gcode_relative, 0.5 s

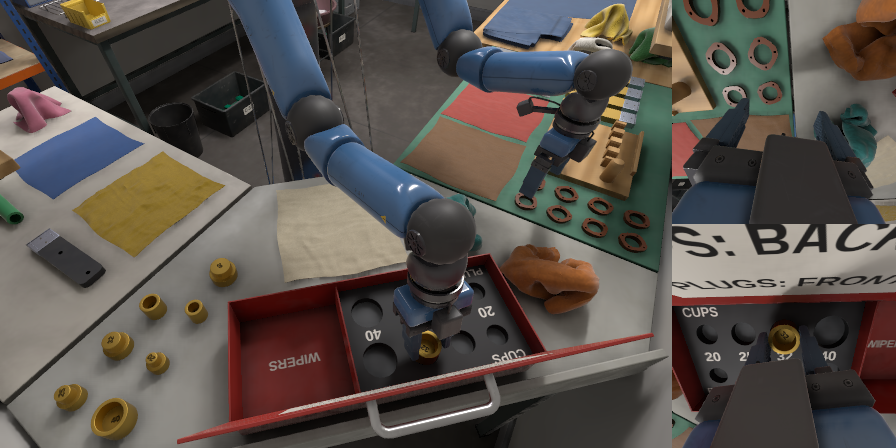R 703 -335 84, 20 -7 -98, -33 -94 0, 43. L 630 100 106, 0 0 -100, 0 -100 0, 94. Base. Camera 782 -570 625, -50 40 -77, 64 77 -2

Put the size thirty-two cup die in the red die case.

T1 G91 G1 X-0.4 Y-0.2 Z-6.1 A0.0 B0.0 C0.0 S58.0
